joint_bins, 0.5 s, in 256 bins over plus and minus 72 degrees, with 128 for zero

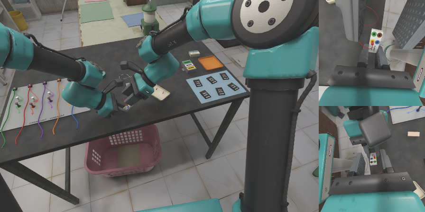R joints -21 34 106 44 46 71, 508 43 151, -12 76 -64, 99 16 0, 40. L joints -11 29 118 41 28 -106, 501 79 85, 11 -63 -77, -99 -17 -1, 19. Camera 46 -11 637, 63 -9 -77, -14 -99 0

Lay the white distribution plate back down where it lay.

127 129 128 129 127 128 98 128 128 128 128 128 128 1
